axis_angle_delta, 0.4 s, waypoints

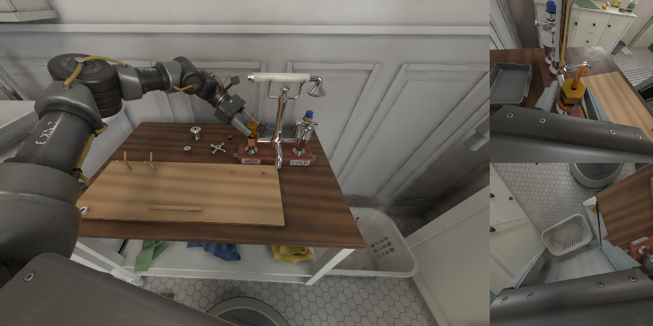R 473 -359 272, 0 0 -100, 0 100 0, 110. L 625 142 130, -18 -83 -53, -98 21 0, 51. Base. Head 16 44. Camera 129 23 455, 69 20 -70, 27 -96 0

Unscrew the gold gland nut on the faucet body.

right position: 0.0 0.0 0.0; rotation: 0.86 0.51 -0.04 0.1
left position: -0.1 -0.1 0.2; rotation: 0.02 0.00 -1.00 16.3; gripper: 2.3
base: 0.0 0.0 0.0
